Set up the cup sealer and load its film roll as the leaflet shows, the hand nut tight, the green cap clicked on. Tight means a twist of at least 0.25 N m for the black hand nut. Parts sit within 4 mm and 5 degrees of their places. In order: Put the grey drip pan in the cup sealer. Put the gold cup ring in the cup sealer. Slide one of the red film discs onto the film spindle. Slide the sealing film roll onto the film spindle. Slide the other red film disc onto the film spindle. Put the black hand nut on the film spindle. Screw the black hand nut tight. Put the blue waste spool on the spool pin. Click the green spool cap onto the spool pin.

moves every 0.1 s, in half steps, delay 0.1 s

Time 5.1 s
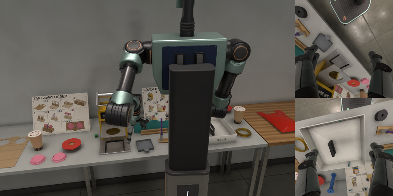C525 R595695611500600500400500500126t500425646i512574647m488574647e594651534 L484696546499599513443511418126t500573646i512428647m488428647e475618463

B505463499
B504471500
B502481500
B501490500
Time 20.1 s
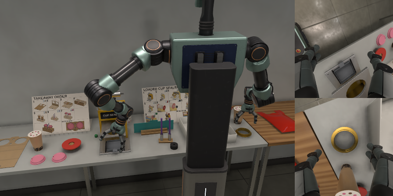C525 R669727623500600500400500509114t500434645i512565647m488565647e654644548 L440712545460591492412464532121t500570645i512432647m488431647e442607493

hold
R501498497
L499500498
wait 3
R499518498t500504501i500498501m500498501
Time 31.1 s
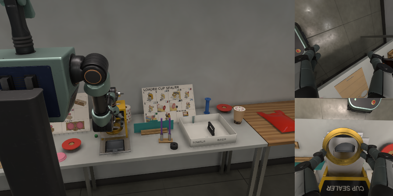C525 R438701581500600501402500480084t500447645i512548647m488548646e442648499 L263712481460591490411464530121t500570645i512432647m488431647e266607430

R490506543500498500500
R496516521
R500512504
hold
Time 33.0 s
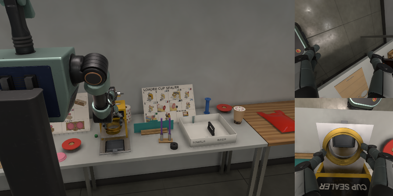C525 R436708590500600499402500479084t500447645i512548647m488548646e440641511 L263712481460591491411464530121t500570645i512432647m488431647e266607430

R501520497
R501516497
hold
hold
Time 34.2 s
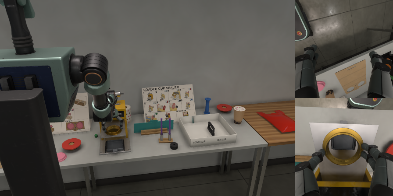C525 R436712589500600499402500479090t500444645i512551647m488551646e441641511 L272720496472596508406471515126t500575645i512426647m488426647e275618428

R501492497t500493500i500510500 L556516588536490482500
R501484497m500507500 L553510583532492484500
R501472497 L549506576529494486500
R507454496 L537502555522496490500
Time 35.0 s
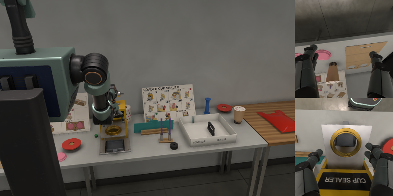C525 R440700587502600504402502480108t500437645i512562647m488562647e443646503 L289724526486591540401486498126t500575645i512426647m488426647e293635431

R565478448518504492500
R558476445518502492500
R553472441520500491500
R542470441520496491500 L502498499
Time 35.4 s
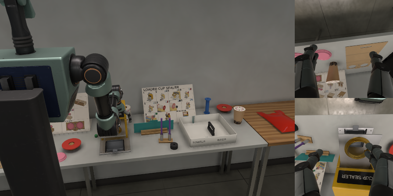C525 R452695578507598516402509483107t500437645i512562647m488562647e450650490 L289724525487591540401486498126t500575645i512426647m488426647e292634431

R535468440518494492500
R524472454515496494500
R512480470510496497500
R507490484
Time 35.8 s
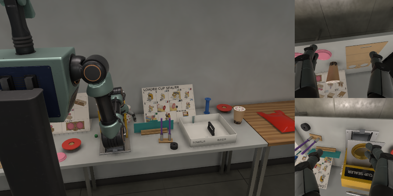C525 R459689567512595530403517482107t500437645i512562647m488562647e458652473 L289724525487591540401486498126t500575645i512426647m488426647e292635431

hold
hold
R500498500
B500499500
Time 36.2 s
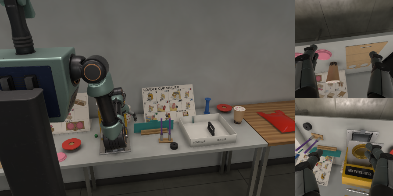C525 R460688565512594531404518481107t500437645i512562647m488562647e459652470 L289724525487591540401486498126t500575645i512426647m488426647e292635431

B503494500
B507484500
B512472500
B517461500
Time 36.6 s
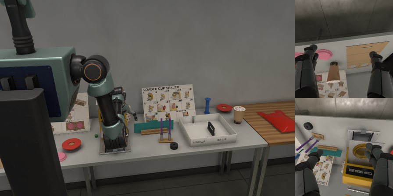C525 R462687566512594532404519481107t500437645i512562647m488562647e462652472 L291724526487591540401487498126t500575645i512426647m488426647e295635433

B521453500
B523446500
B525442500
B526441501
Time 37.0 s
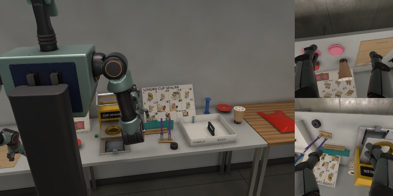C525 R482687575512594531404518481107t500437645i512562647m488562647e482652480 L311724535487591540401486498126t500575645i512426647m488426647e315635441

B526441501
B523445500
B520452500
B518459500
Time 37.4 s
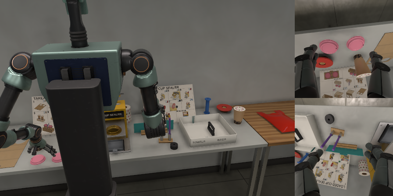C525 R510688588511594531403518481107t500437645i512562647m488562647e511652494 L339724548486591540401486498126t500575645i512426647m488426647e344635455

B514468500
R493496495 B509480500
B504492500
hold
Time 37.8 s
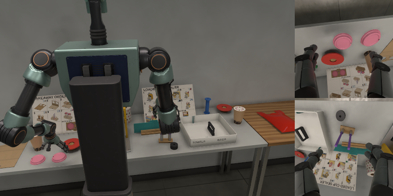C525 R522688594511594531403518481107t500437645i512562647m488562647e520652498 L351724553486591540401486498126t500575645i512426647m488426647e354634459

hold
hold
hold
hold
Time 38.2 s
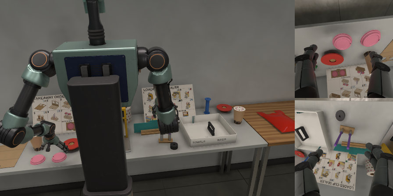C525 R520687593512594531404518481107t500437645i512562647m488562647e520652498 L349724553487591540401487498126t500575645i512426647m488426647e353635459

hold
hold
hold
hold
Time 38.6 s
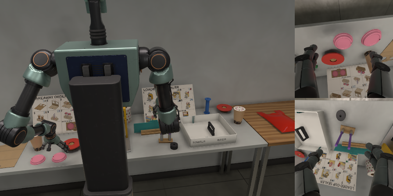C525 R521688594512594531404518481107t500437645i512562647m488562647e520652498 L350724553487591540401486498126t500575645i512426647m488426647e354635459

L510498517507498496500
L523498542515496494500
L534500570522496490500
L541504590525494488500
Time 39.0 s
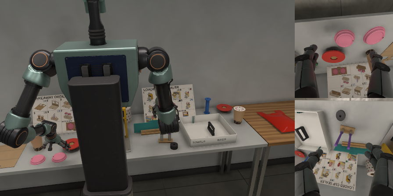C525 R521687593512594531404518481107t500437645i512562647m488562647e520652498 L352724558488589545401489496126t500575645i512426647m488426647e356637461

L540516597525494488500
L533526592522496490500
L522528568515498494500
L511522538
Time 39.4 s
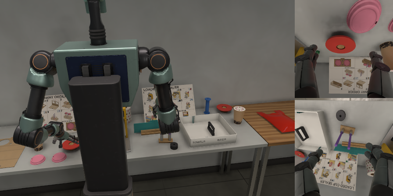C525 R521687593512594531404518481107t500437645i512562647m488562647e520652498 L360728578494580559400499491126t500575645i512426647m488426647e367646472

L504512514
L501502502
hold
hold
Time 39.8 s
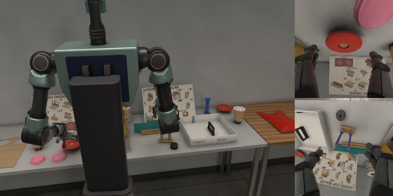C525 R521687593512594531404518481107t500437645i512562647m488562647e520652498 L362731583494579561400500491126t500575645i512426647m488426647e369648477

hold
hold
Lt500501499i500498499m500499499
Lt500509495i500491495m500491495
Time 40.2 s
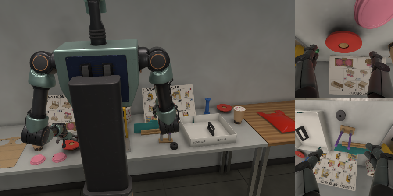C525 R521688593512594531404518481107t500437645i512562647m488562647e520652498 L362731583494579561400500491126t500575645i512426647m488426647e369648477

Lt500518488i500481489m500481489
Lt500523484i500476485m500476485
Lt500519485i500480486m500480486
Lt500511490
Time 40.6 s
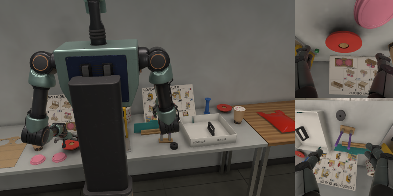C525 R521687593512594531404518481107t500437645i512562647m488562647e520652498 L362731583494579561400500491126t500595633i512406635m488406635e369648477

hold
hold
hold
L499514510t500492508i500510506m500510506
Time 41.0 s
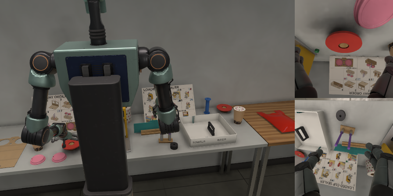C525 R521688593512594531404518481107t500437645i512562647m488562647e520652498 L362731583494579561400500491126t500602626i512398629m488398629e369648477

L497530523502500499500t500488510i500513508m500513508
L496540533t500488510i500513509m500513509
L497542534t500486510i500511508m500512508
L498538532t500495503i500502501m500502501
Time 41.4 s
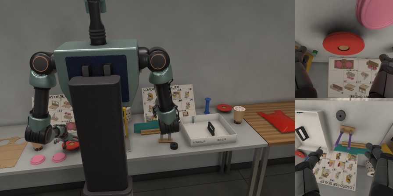C525 R521687593512594531404518481107t500437645i512562647m488562647e520652498 L361737588495579562400500491126t500592634i512410636m488410636e371650484

L498532524t500492504i500508504m500508504
L498524517t500497502i500505503m500504502
L498518513t500498502m500504503
L500510507t500499501i500503502m500502502
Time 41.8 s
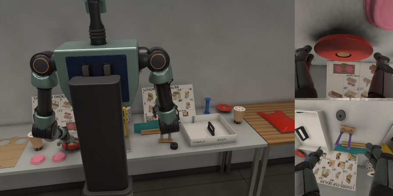C525 R521687593512594531404518481107t500437645i512562647m488562647e520652498 L360745594495579562400500491126t500583641i512418642m488418641e373651495

Lt500495502i500505502m500504502
Lt500482507i500515506m500513505
Lt500499501i500502501m500502501
Li500497499m500499500
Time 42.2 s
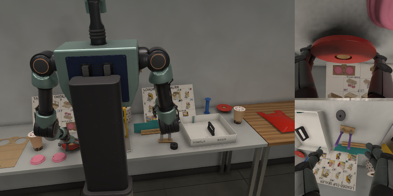C525 R521687593512594531404518481107t500437645i512562647m488562647e520652498 L360746595495579562400500491126t500573645i512426645m488425645e373651496

Lt500508496m500504501
Lm500507502
Lm500503502
Li500499500m500507501
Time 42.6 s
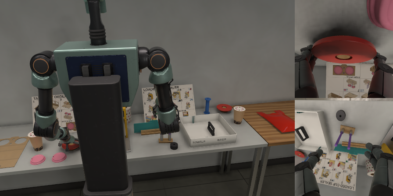C525 R521687593512594531404518481107t500437645i512562647m488562647e520652498 L360746595495579561400500491126t500581642i512422644m488428646e373651496

Lt500485506i500504501m500507502
Lt500472509i500514505m500517504
Lt500461508i500524507m500525504
L501498497t500464505i500524506m500532504
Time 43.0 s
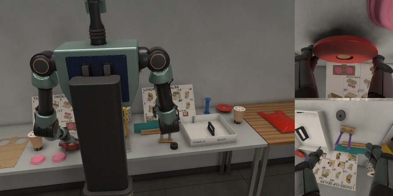C525 R521687593512594531404518481107t500437645i512562647m488562647e520652498 L360745595494579562400500491126t500572645i512426645m488431647e373651496

L501490497t500465503i500524506m500537503
L501480497m500538503
L500466500i500522506
L500456496501500502500m500536503
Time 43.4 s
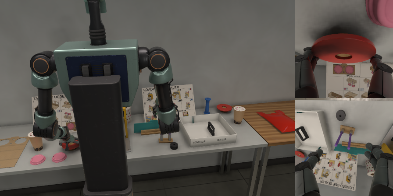C525 R521688594512594531404518481107t500437645i512562647m488562647e520652498 L360743595495579561400500491121t500570645i512430647m488433647e373651493

L500446477499506505500
L504438456494512510500
L509440425492522518500
L511444401490530527500
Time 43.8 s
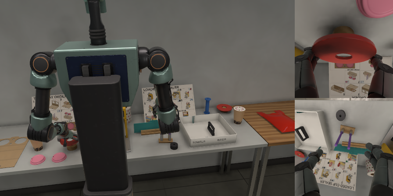C525 R521688593512594531404518481107t500437645i512562647m488562647e520652498 L361731589494580560400494497121t500570645i512430647m488433647e370649479

L516446389488532528500
L520442388488532528500
L523436389490534527500
L524432395490534527500
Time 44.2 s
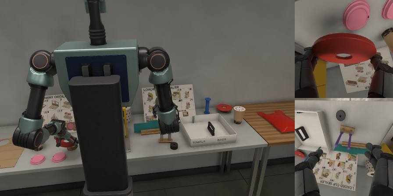C525 R521687593512594531404518481107t500437645i512562647m488562647e520652498 L364721568491583555404477519121t500570645i512430647m488433647e368642462

L525424397489534525500
L524418403489532525500
L525414411490532522500
L523416424492528521500t500466504i500521505m500537503
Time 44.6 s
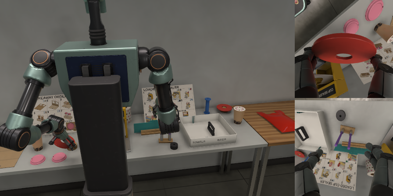C525 R521687593512594531404518481107t500437645i512562647m488562647e520652498 L369705546488585551418463543121t500570645i512430647m488433647e366628442

L518432443493522516500
L511454463494514510500
L506476483
hold
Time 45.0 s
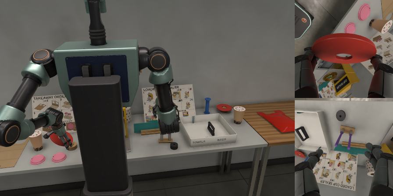C525 R521687593512594531404518481107t500437645i512562647m488562647e520652498 L373691533486587548432457559121t500570645i512431647m488433647e365614432

L500500500500500500500
hold
hold
B502496500
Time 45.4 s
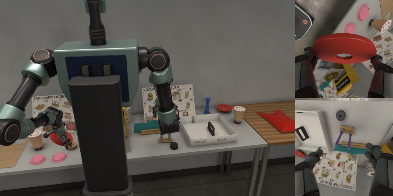C525 R521687593512594531404518481107t500437645i512562647m488562647e520652498 L373690532486587548432456559121t500570645i512431647m488433647e366614431

Li500519505m500538503 B504489500
B507481500
B510474500
B513467500
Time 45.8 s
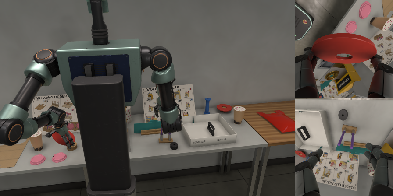C525 R525687595512594532404519481107t500437645i512562647m488562647e524652500 L378690534486587548432457559121t500570645i512431647m488433647e370614433

B516460500
B518454500
B521448500
B522444499
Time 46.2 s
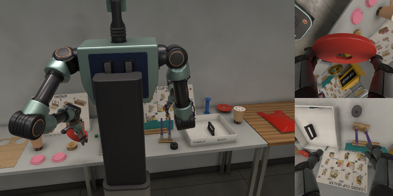C525 R544687603512594531404518481107t500437645i512562647m488562647e541652507 L396690542486587548432457559121t500570645i512431647m488433647e386614439

B524440499
Lt500467504m500539503 B525436500
B526434500
B526432500
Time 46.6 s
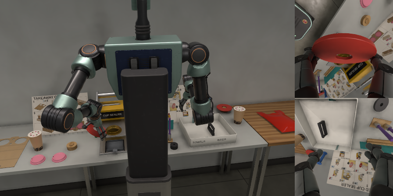C525 R570687614512594531404518481107t500437645i512562647m488562647e565652517 L422690553486587548432457559121t500570645i512431647m488433647e411614450

B526433500
B527432500
B526435500
B524437500
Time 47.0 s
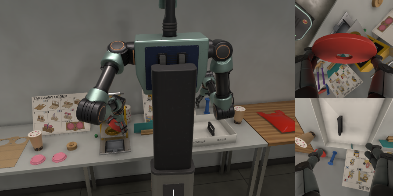C525 R603688627512594531403518481107t500437645i512562647m488562647e601652532 L455690566486587548432456559121t500570645i512431647m488433647e447614465

B523440499
Lm500540502 B521445499
B520450500
B518455500
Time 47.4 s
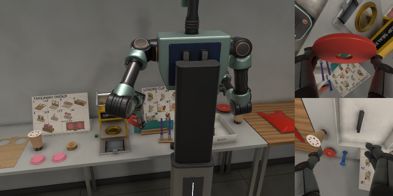C525 R625688636511594531403518481107t500437645i512562647m488562647e620652540 L477690575486587548432456559121t500570644i512431647m488433647e466614473

B516460500
B513466500
B511474500
B508481500
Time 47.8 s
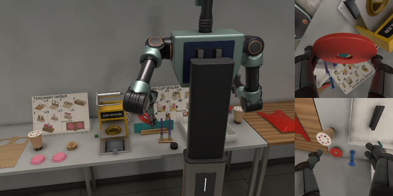C525 R642688643511594531403518481107t500437645i512562647m488562647e640652548 L494690583486587548432456559121t500571644i512431647m488434647e486614481

B504489500
hold
hold
Li500517505m500540503
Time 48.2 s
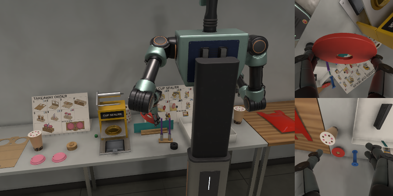C525 R645688644511594531403518481107t500437645i512562647m488562647e643652549 L497690584486587548432456559121t500571644i512431647m488434647e488614482

hold
hold
hold
hold
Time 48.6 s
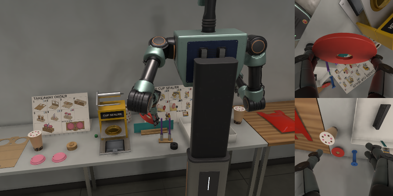C525 R644687644512594531403518481107t500437645i512562647m488562647e643652549 L496690584486587548432457559121t500571644i512430647m488434647e488614482

hold
hold
L487496517499500510500
L472492539499502522500
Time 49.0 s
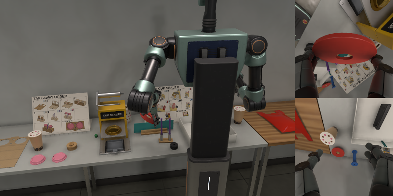C525 R644687644512594531403518481107t500437645i512562647m488562647e643652549 L495690585484586547434455559121t500571644i512430647m488434647e490616483

L459486565496504533500t500467504m500541502
L448482581493504543500
L442476592491504547500
L438470596487502549500
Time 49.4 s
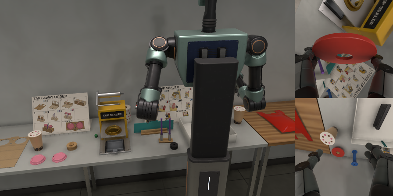C525 R644687644512594531403518481107t500437645i512562647m488562647e643652549 L486687598465582545448443563121t500571644i512430647m488434647e496628491

L438464596484502551500
L443462596481500551500
L445460597478498550500
L448458593477498548500
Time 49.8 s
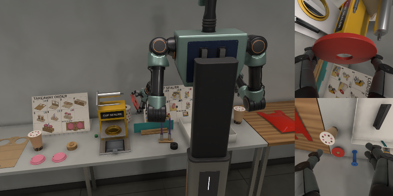C525 R644687644512594531403518481107t500437645i512562647m488562647e643652549 L472680619437569536471437572121t500571644i512430647m488434647e507646515

L445458583480498544500
L440462568483498538500i500517504m500542502
L444474535488498523500
L455486510494500510500
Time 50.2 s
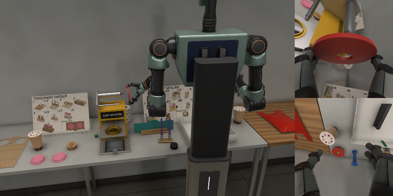C525 R644688644512594531403518481107t500437645i512562647m488562647e643652549 L459672636419552526488442580121t500571644i512431647m488434647e508652540

L475496496
hold
hold
hold
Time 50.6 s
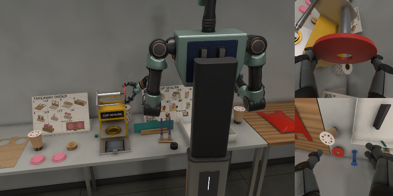C525 R644687644512594531403518481107t500437645i512562647m488562647e643652549 L454671636418551525489443581121t500571644i512431647m488434647e501652542

hold
Li500515504m500543502
hold
hold
